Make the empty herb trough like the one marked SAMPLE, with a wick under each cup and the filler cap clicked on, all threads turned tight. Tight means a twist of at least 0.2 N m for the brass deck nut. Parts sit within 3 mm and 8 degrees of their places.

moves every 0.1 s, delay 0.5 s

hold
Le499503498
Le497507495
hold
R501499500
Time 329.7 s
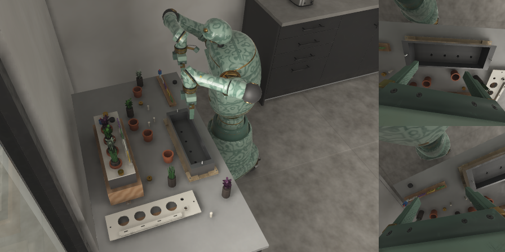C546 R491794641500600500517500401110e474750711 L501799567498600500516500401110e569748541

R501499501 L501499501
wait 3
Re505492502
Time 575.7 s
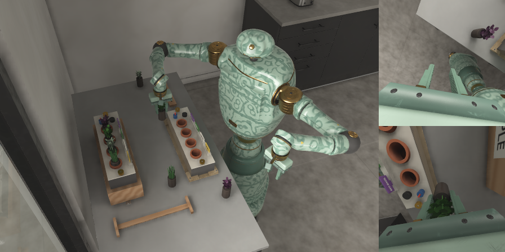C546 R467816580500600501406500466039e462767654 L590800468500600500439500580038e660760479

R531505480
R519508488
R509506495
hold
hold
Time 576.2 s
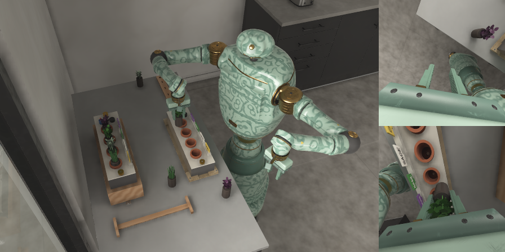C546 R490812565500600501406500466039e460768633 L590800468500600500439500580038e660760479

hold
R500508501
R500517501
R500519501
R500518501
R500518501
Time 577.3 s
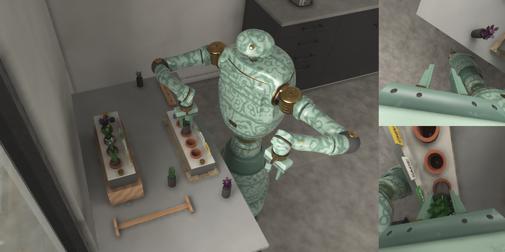C546 R497823560500600500406500466039e462775624 L590800468500600500439500580038e660760479

R500504501
R500501500
hold
hold
R500501500500500500519
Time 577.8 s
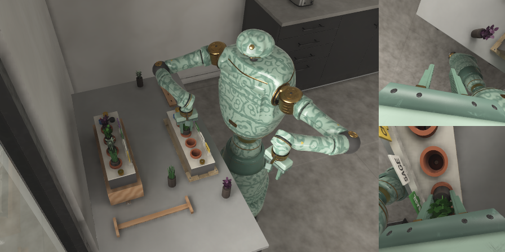C546 R497831560500600500406500466039e463780624 L590800468500600500439500580038e660760479

hold
hold
hold
R501493501
R500481501
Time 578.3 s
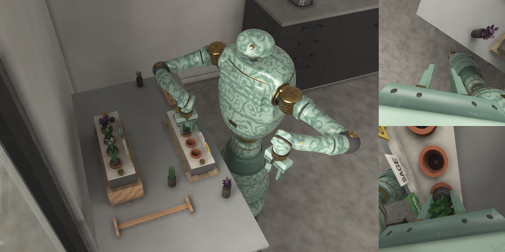C546 R497832560500600500406500466043e463780625 L590800468500600500439500580038e660760479

R500467500
R500454500e496476495
R499452503
R495461509
R488474521
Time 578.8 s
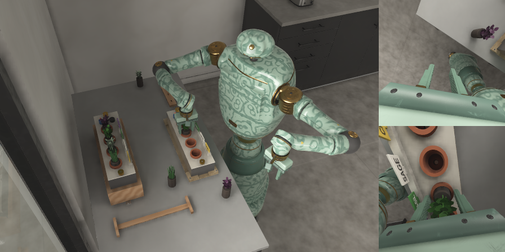C546 R497831560500600500406500466058e463780624 L590800468500600500439500580038e660760479

R480485536
R474492546500500499512
R472496549
R472499548
R472500548
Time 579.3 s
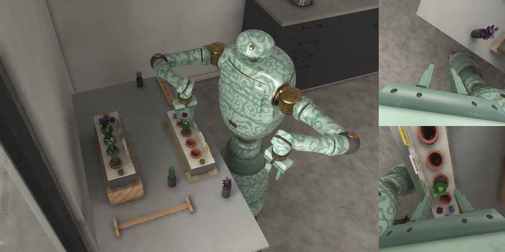C546 R495809563500600500406500466058e461768625 L590800468500600500439500580038e660760479

R471501549
R472502549
R472502549
R471503549
R471504549
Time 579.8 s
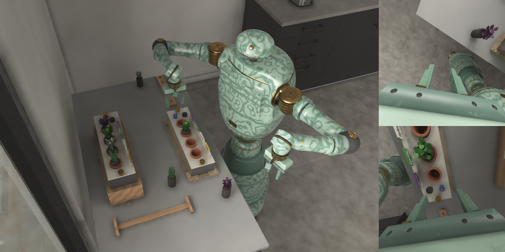C546 R481806587501600499406500466070e462763653 L590800468500600500439500580038e660760479

R471504549
R471504549
R472505549
R472506549
R471506550
